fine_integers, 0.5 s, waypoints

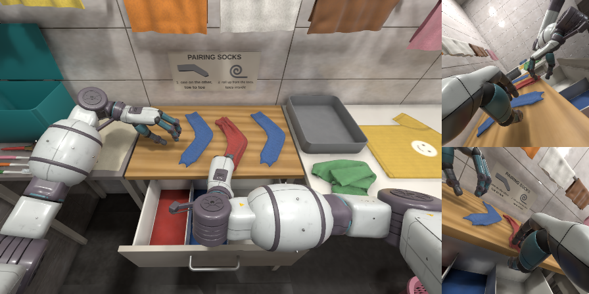R 584 -5 849, 46 -10 -88, 86 -20 47, 36, tips 21 30 154, 30 85 155, 6 86 154. L 708 187 901, 0 -50 -86, 0 86 -50, 36, tips 21 -30 154, 30 -86 155, 6 -86 155. Base. Head 0 48. Camera 208 0 1409, 67 0 -74, 0 -100 0
58351,-528,84931,21419,16950,4267,3568,2132,2965,15369,2965,8549,15458,590,8597,15441,70765,18692,90111,25,30301,-8165,3629,2108,-2954,15350,2995,-8616,15478,578,-8630,15463,0,0,0,-3,8366

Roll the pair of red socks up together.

56969,-789,83939,18357,15834,7034,3667,2146,2925,15287,2923,8514,15455,589,8565,15439,70755,18670,90114,24,30301,-8163,3650,2092,-2970,15349,2998,-8611,15481,576,-8625,15468,-11,0,-2,-3,8347
